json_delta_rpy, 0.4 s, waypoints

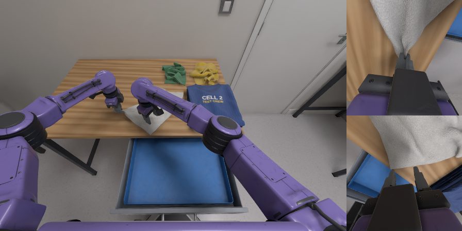R 563 110 912, 7 -5 -100, 82 -57 9, 50. L 627 299 891, 0 0 -100, -100 -2 0, 5. Base. Head 0 52. Camera 126 0 1487, 62 0 -79, 0 -100 0

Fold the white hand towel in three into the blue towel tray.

{"right": {"position": {"x": 1.2, "y": -6.0, "z": -0.2}, "rotation": {"roll": 0.0, "pitch": 0.0, "yaw": -0.5}}, "left": {"position": {"x": 2.5, "y": -6.8, "z": -0.3}, "rotation": {"roll": 0.0, "pitch": 0.0, "yaw": -0.5}, "grip": 0.00}, "base": {"forward": 0.0, "left": 0.0, "turn_left": 0.9}}
